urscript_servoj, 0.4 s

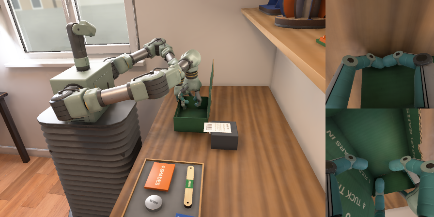R joints 100 -5 -89 66 -115 107 91, 520 126 101, 2 10 -99, -60 80 7, 40, tips 0 -32 133, 23 13 133, -23 13 133. L joints 110 51 -118 119 -118 82 75, 468 258 8, 17 0 -99, 85 51 15, 8, tips 0 14 129, 1 2 131, -17 -9 131. Torso joints 243. Base. Camera 596 -934 622, -19 87 -46, 98 18 -7
servoj([1.7483, -0.0917, -1.5466, 1.1538, -2.0029, 1.8727, 1.5854]) # right
rq_move(183) # right
set_thumb([0.000, -0.032, 0.133]) # right
set_index([0.023, 0.013, 0.133]) # right
set_middle([-0.023, 0.013, 0.133]) # right
servoj([1.9176, 0.8883, -2.0586, 2.0784, -2.0632, 1.4362, 1.3024]) # left
rq_move(241) # left
set_thumb([0.000, 0.014, 0.129]) # left
set_index([0.001, 0.002, 0.131]) # left
set_middle([-0.017, -0.009, 0.131]) # left
set_torso([0.243])
set_base([0.000, 0.000, 0.0000])

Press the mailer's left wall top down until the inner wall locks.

servoj([1.7445, -0.1999, -1.4563, 0.9611, -1.9463, 1.7653, 1.3799]) # right
rq_move(208) # right
set_thumb([0.000, -0.023, 0.133]) # right
set_index([0.016, 0.010, 0.133]) # right
set_middle([-0.016, 0.010, 0.133]) # right
servoj([1.9169, 0.8890, -2.0583, 2.0788, -2.0634, 1.4349, 1.3020]) # left
rq_move(244) # left
set_thumb([0.000, 0.011, 0.127]) # left
set_index([-0.010, 0.003, 0.122]) # left
set_middle([-0.007, -0.005, 0.125]) # left
set_base([0.000, 0.000, 0.0002])
